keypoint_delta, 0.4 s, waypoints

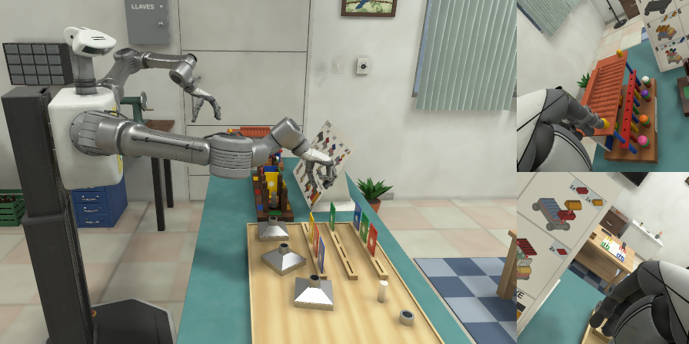R 222 501 1188, 10 100 0, 99 -10 5, 20, tips 16 33 134, 26 68 136, 7 68 135, -11 43 71. L -230 384 1665, 0 100 0, -82 0 -57, 104, tips 9 10 133, 25 -112 135, 6 -113 135, -11 -113 131. Base. Camera 649, 0 36 93, 100 -1 0

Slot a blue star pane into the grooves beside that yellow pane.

R620517424497501499506499500t500500500m500500500r500501500 L500500500 B500500500
